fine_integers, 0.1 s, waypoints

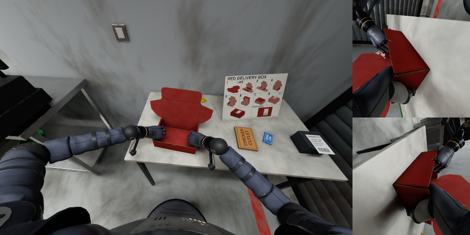R 502 -92 23, 64 -18 -75, 15 98 -10, 7, tips 13 37 123, 21 58 124, 4 60 124, -12 59 121, -28 60 109. L 534 144 24, 68 4 -74, 6 99 11, 4, tips 14 -41 123, 21 -60 123, 4 -61 124, -12 -60 121, -27 -63 109. Base. Camera 122 4 647, 66 4 -75, 6 -100 0
50185,-9193,2282,1351,24203,-1940,743,1348,3676,12292,2094,5795,12357,436,6042,12360,-1210,5923,12100,-2770,6044,10909,53366,14385,2350,1201,23982,1034,409,1425,-4132,12260,2107,-6014,12331,376,-6067,12375,-1241,-6026,12140,-2729,-6251,10948,0,0,0

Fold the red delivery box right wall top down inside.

50292,-9379,1038,1331,24186,-1676,0,1484,3930,12241,2095,5793,12356,438,6049,12358,-1225,5849,12051,-2695,5884,10840,53617,14455,1648,1509,23923,456,0,1584,-5062,11900,2062,-5682,12284,376,-5890,12379,-1243,-6001,12096,-2722,-6430,10953,-1,0,-2
